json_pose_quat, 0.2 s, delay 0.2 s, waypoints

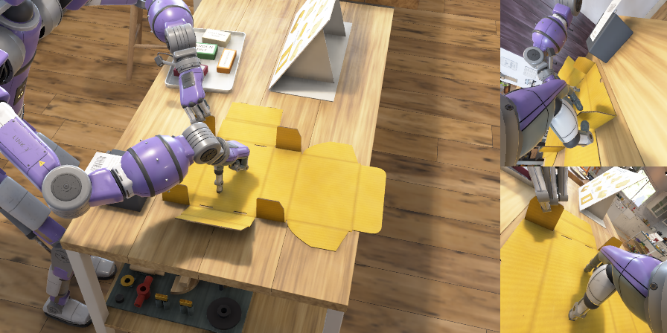R 590 -25 16, 6 -2 -100, 40 92 1, 56, tips 13 -3 125, 15 91 127, 6 45 63, -10 43 56. L 479 108 55, 42 -5 -91, -19 97 -14, 13, tips 17 -27 106, 17 -67 108, 6 -43 74, -10 -40 66. Base. Camera 862 -976 1088, -16 67 -72, 97 24 1
{"right": {"position": [0.590, -0.025, 0.016], "rotation": [0.031, 0.202, 0.979, -0.004], "gripper": 0.056, "thumb": [0.013, -0.003, 0.125], "index": [0.015, 0.091, 0.127], "middle": [0.006, 0.045, 0.063], "ring": [-0.010, 0.043, 0.056]}, "left": {"position": [0.479, 0.108, 0.055], "rotation": [0.212, -0.108, 0.970, -0.048], "gripper": 0.013, "thumb": [0.017, -0.027, 0.106], "index": [0.017, -0.067, 0.108], "middle": [0.006, -0.043, 0.074], "ring": [-0.010, -0.040, 0.066]}, "base": [0.000, 0.000, 0.000]}

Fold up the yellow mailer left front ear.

{"right": {"position": [0.589, -0.028, 0.006], "rotation": [0.029, 0.202, 0.979, -0.005], "gripper": 0.041, "thumb": [0.015, 0.003, 0.126], "index": [0.015, 0.089, 0.128], "middle": [0.006, 0.045, 0.062]}, "left": {"position": [0.479, 0.108, 0.054], "rotation": [0.211, -0.108, 0.970, -0.048], "gripper": 0.004, "thumb": [0.017, -0.032, 0.106], "index": [0.018, -0.058, 0.108], "ring": [-0.010, -0.041, 0.067]}}
